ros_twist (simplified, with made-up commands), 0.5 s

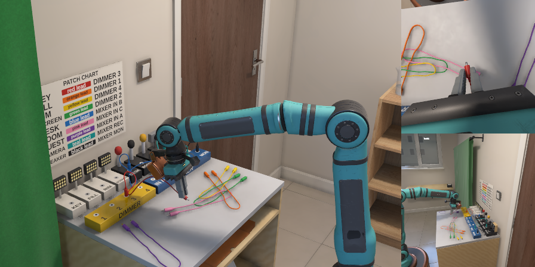R 491 410 90, -17 -11 -98, -52 86 0, 12. Camera -710 1126 949, 76 -50 -41, -54 -84 2

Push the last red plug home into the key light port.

twist: {linear: {x: 0.129, y: 0.191, z: 0.022}, angular: {x: 0.39, y: -0.57, z: 0.19}}
gripper: {position: 0.000}
